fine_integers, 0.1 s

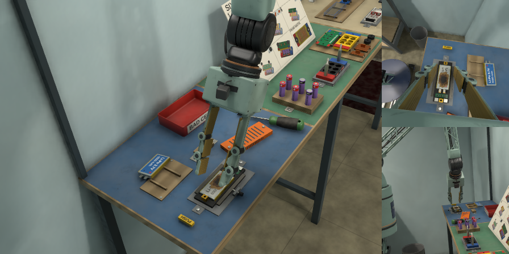R 607 67 77, 0 48 -88, 100 0 0, 56. Base. Camera 186 601 771, 52 -58 -63, -78 -61 -8
60687,6749,7656,-19378,-19460,-5012,5583,0,0,0

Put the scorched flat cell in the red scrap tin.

60770,5813,7486,-19583,-19803,-4549,5583,1,-1,3
